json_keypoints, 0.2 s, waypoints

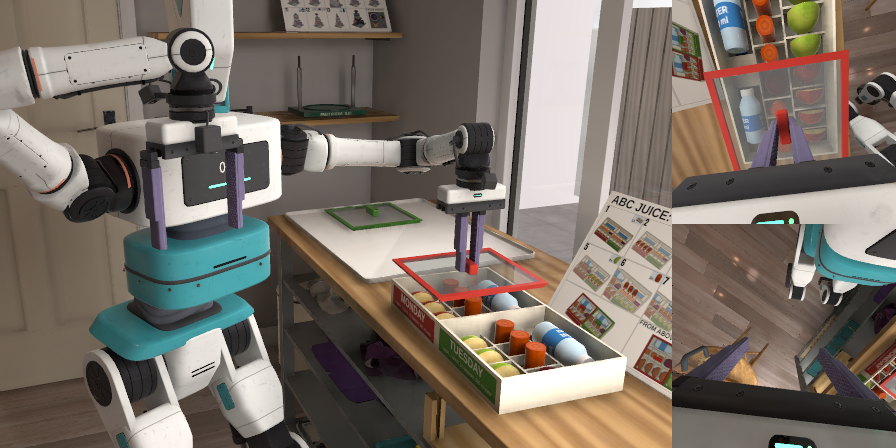R 316 -197 1098, 0 0 -100, 0 100 0, 128. L 449 363 922, 0 0 -100, -50 -87 0, 19. Base. Camera 1096 -762 1394, -64 71 -29, 74 67 0
{"right": {"points": [316.0, -197.2, 1217.9, 316.0, -271.2, 1097.9, 315.9, -123.2, 1097.9]}, "left": {"points": [449.3, 362.3, 1042.0, 439.5, 345.7, 921.9, 459.1, 380.0, 922.0]}, "base": [0.0, 0.0, 0.000]}

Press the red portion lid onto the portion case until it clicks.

{"right": {"points": [315.9, -197.3, 1218.0, 315.9, -271.3, 1098.0, 315.9, -123.3, 1098.0]}, "left": {"points": [448.9, 362.3, 1041.8, 444.1, 354.2, 921.7, 454.2, 371.8, 921.8]}}
